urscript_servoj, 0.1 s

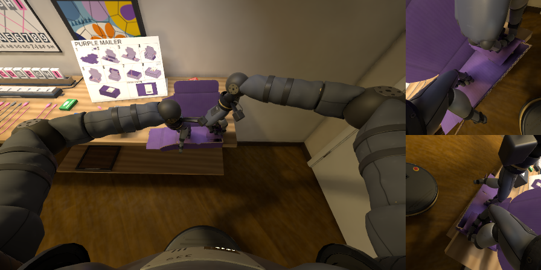R joints 87 28 -98 89 97 -65 -35, 517 -68 873, 3 -31 -95, -4 95 -31, 0, tips 15 35 123, 19 45 118, 7 44 71, -10 41 62, -22 40 56. L joints 72 33 -87 104 56 -77 62, 497 79 832, -28 7 -96, -94 20 29, 87, tips 15 5 124, 21 -96 126, 4 -98 125, -12 -100 122, -28 -99 105. Torso joints 658. Base. Head 0 52. Camera 120 -1 1363, 62 0 -79, 0 -100 0
servoj([1.5185, 0.4951, -1.7067, 1.5590, 1.6995, -1.1265, -0.6043]) # right
rq_move(255) # right
set_thumb([0.015, 0.035, 0.123]) # right
set_index([0.019, 0.045, 0.118]) # right
set_middle([0.007, 0.044, 0.071]) # right
set_ring([-0.010, 0.041, 0.062]) # right
set_little([-0.022, 0.040, 0.056]) # right
servoj([1.2509, 0.5773, -1.5176, 1.8192, 0.9754, -1.3495, 1.0753]) # left
rq_move(23) # left
set_thumb([0.015, 0.005, 0.124]) # left
set_index([0.021, -0.096, 0.126]) # left
set_middle([0.004, -0.098, 0.125]) # left
set_ring([-0.012, -0.100, 0.122]) # left
set_little([-0.028, -0.099, 0.105]) # left
set_torso([0.658])
set_base([0.000, 0.000, 0.0000])
set_head([0.0012, 0.9080])

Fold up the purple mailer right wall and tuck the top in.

servoj([1.5145, 0.4903, -1.7046, 1.5430, 1.7040, -1.1283, -0.6142]) # right
set_thumb([0.016, 0.040, 0.122]) # right
set_index([0.016, 0.058, 0.124]) # right
set_middle([0.007, 0.043, 0.071]) # right
set_little([-0.021, 0.040, 0.056]) # right
servoj([1.2421, 0.5652, -1.5246, 1.7806, 1.0066, -1.3474, 1.0469]) # left
rq_move(5) # left
set_index([0.022, -0.104, 0.124]) # left
set_middle([0.004, -0.103, 0.126]) # left
set_torso([0.657])
set_base([0.000, 0.000, -0.0002])
set_head([-0.0010, 0.9076])
